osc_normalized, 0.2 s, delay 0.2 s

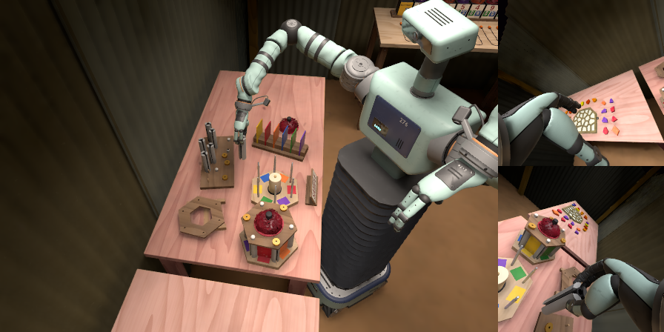R 458 -321 1148, 1 0 -100, 75 66 1, 23, tips 13 20 104, 20 56 105, 5 56 105. L 422 342 1529, 0 0 -100, -100 0 0, 81, tips 13 10 103, 18 -89 104, 3 -90 105. Base. Camera 791 481 1987, -27 -60 -76, -90 44 -3

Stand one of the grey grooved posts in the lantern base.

[-0.110, 0.063, -0.049, 0.001, 0.000, 0.198, 0.79, 0.000, 0.000, 0.000, 0.000, 0.000, 0.000, 0.000, 0.000, 0.000, 0.000, 0.000, 0.000, 0.000, 0.000, 0.000, -1.00, 0.000, 0.000, 0.000, 0.000, 0.000, 0.000, 0.000, 0.000, 0.000, 0.000, 0.000, 0.000]
